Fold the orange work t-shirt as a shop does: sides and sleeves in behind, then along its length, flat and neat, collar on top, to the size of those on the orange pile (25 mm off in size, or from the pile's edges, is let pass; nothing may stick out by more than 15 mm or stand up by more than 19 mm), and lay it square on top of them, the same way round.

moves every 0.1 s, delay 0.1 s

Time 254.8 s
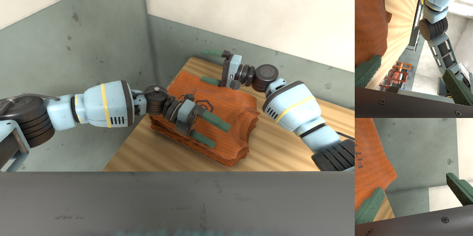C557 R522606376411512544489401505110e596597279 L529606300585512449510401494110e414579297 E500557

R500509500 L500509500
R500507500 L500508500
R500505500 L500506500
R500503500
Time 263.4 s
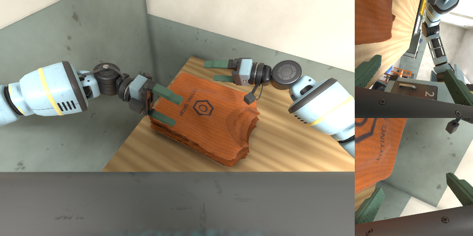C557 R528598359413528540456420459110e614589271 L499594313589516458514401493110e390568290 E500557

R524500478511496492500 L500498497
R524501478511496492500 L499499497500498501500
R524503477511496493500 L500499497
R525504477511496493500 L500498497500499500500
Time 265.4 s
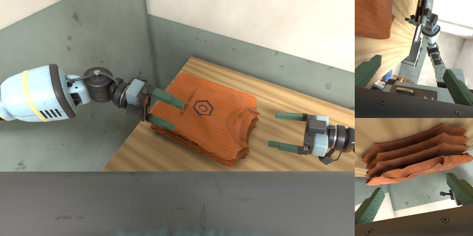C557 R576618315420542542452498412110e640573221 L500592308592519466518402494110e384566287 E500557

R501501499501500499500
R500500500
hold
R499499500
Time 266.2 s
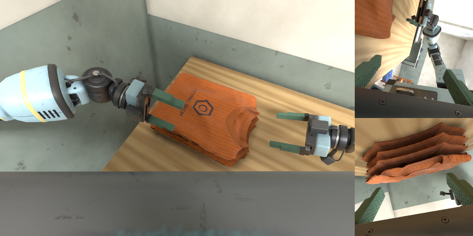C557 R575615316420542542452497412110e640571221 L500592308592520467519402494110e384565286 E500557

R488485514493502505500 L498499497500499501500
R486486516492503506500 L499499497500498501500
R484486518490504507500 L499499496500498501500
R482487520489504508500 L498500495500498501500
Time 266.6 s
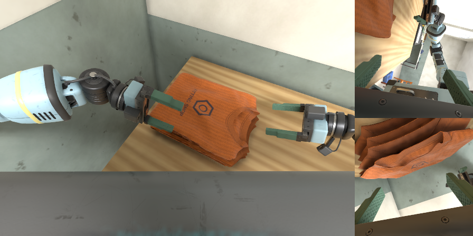C557 R570609322418541541449484415110e641570228 L499591307593521469520402493110e382564285 E500557

R480488522489504508500 L498499496500498501500
R479490523488504509500 L498499495500498500500
R480491524488505509500e490513526 L497499494500497501500
R479493523488505509500 L497499494500497501500
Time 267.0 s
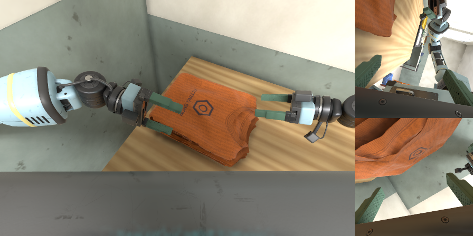C557 R562603331416537539448463423110e637577239 L498591304594522472521402494110e380563283 E500557

R479494523487505509500 L497498494500497501500
R479495523487504509500 L497498494500497501500
R480496523488504508500 L497498494500497501500
R480497523488505508500 L497499493500497501500
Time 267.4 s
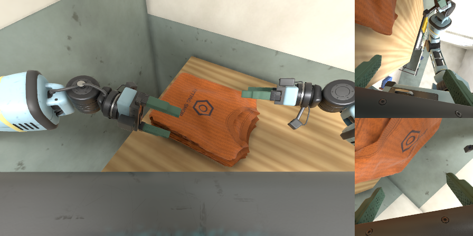C557 R552600342414533538450442436110e631582250 L497590301594524477523403495110e376561281 E500557

R479498524488505509500 L497499493501497501500
R479499524488505509500 L497499493501497502500
R480500523488505509500 L497498493500498502500
R480500524488505509500 L498498494500498501500
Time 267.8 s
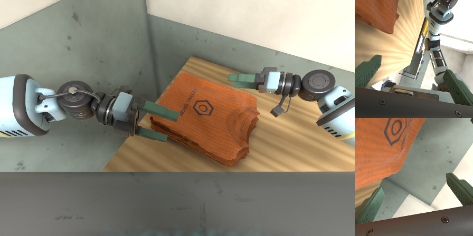C557 R543600352412528539455424452110e623587261 L495590298595526482526403495110e374559278 E500557

R480501524487505509500 L497499494500497501500e495492496
R480500524487505508500 L497498493500497501500
R480500524488505508500e481500521 L497499494500497501500
R480501523488505508500 L497499494500497501500
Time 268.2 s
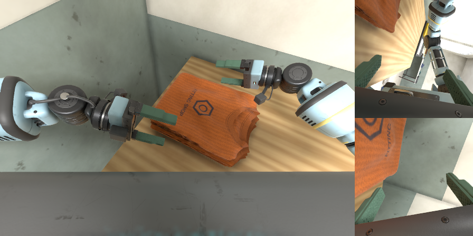C557 R534599363411524540464411472110e614590270 L494589295595528485528404497110e371556277 E500557

R480501522488504508500 L497498493500497501500
R482502521489504508500 L497498493500497501500
R484501520491504507500 L497499494500497502500
R486501517491504506500 L497499494500497502500
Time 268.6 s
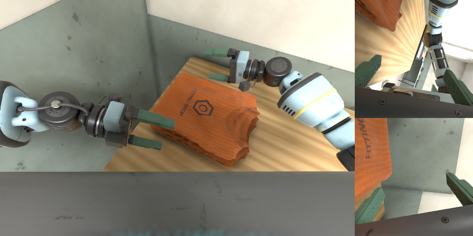C557 R526600373411519541475404491110e605590279 L493588293595529490529404498110e369553274 E500557

R488500515492503506500 L497498494501497501500
R490501512494503505500 L497499493501497501500
R491500510495503503500 L498499494500498501500
R494501508496502502500 L498499495500498501500
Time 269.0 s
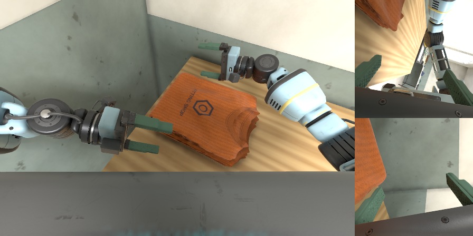C557 R520601379411516543483401503110e597591284 L492588290595532495531405498110e368549273 E500557

R497505504 L498499495500498501500
R499509501 L498499496500498501500
R500512500 L498499496500498501500
R500513500 L498499497
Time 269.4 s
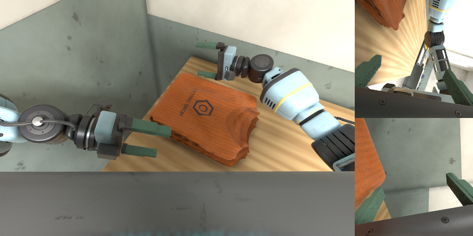C557 R518602382412516544485401507110e594591285 L491587288594533498533406499110e367546272 E500557

R500514500 L499499497500499501500
R500513500 L499500497
R500510500 L499500497500499500500
R500507500
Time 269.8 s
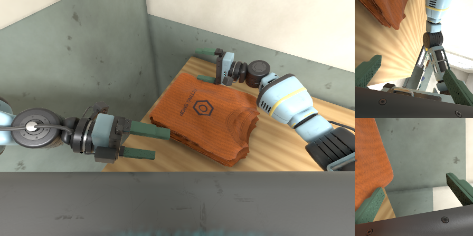C557 R518608382412516544485401507110e592594284 L490587286594534499534406500110e367543272 E500557

R500504500 L500499499500499500500
L500500500
L500500500
hold
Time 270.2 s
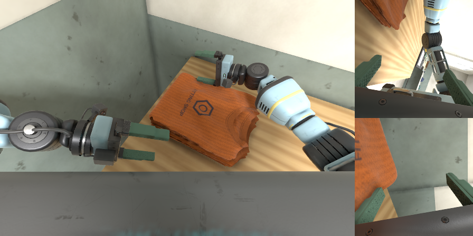C557 R518610382412516544485401507110e591594284 L490587286594534501534406501110e366542271 E500557

hold
R500502500
R500503500
hold
hold
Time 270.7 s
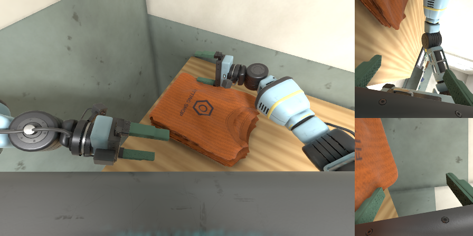C557 R518611382412516544485401507110e590595284 L490587286594534501534406501110e366542271 E500557

R500503500
R500504500
hold
hold
R499499500e503498501
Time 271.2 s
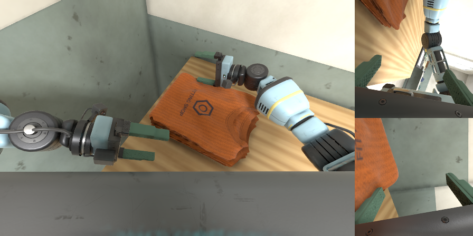C557 R518611382412516544485401507109e590595284 L490587286594534501534406501110e366542272 E500557

R499494500e505496501
R500485500e507494501
R500477500e510491502
R500473500500500501500e511488503
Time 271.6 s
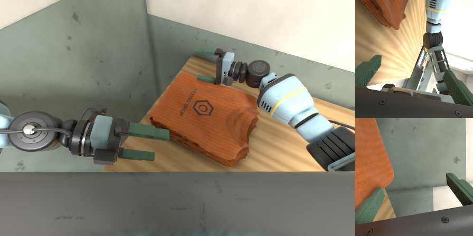C557 R518606382412516544485401507110e592593285 L490587286594534501534406501110e366542271 E500557

R501473500
R505483498502499499500
R510496495504498497500
R516500492506498496500
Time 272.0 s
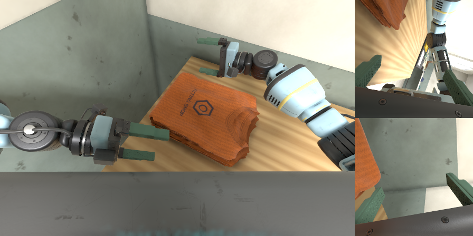C557 R520598381412516544484401505110e597589286 L490587286594534501534406501110e366542271 E500557

R521500490508497494500
R525500488510496493500
R528499487511496493500
R529499487511496492500
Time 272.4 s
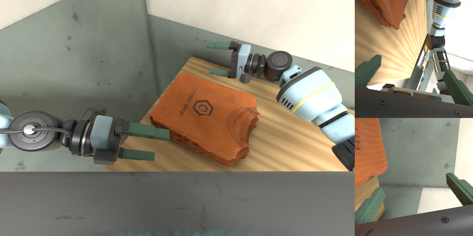C557 R529598376411519542475404491110e603589281 L490587286594534501534406501110e366542271 E500557

R529499487511496492500
R529499487511496492500
R529500487510495492500
R528500487510495493500e517494487
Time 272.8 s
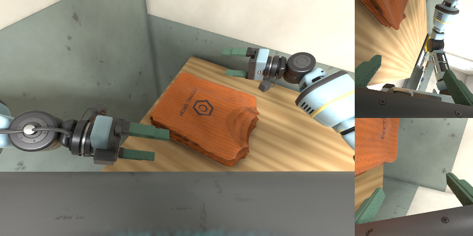C557 R542597370412523541464411473110e612588275 L490587286594534501534406501110e366542271 E500557

R528501487511496493500
R529501487511496492500
R529501487511496492500
R528502487511496492500
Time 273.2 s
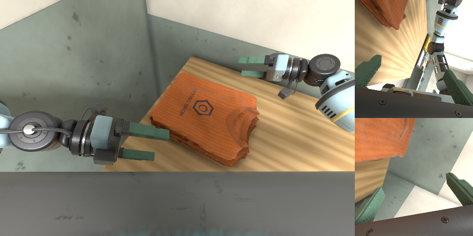C557 R555597364412527539456421457110e619586268 L490587286594534501534406501110e366542271 E500557

R529503487511496492500
R529505487511496492500
R529506487510496493500
R529507488510496493500e511494487
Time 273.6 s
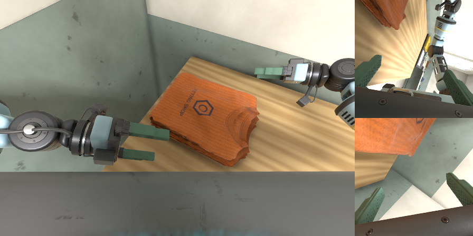C557 R568599359413531539450436442110e625584261 L490587286594534501534406501110e366542271 E500557

R529508488511496492500
R528509487511495492500
R529510487511496492500
R529512487511496492500
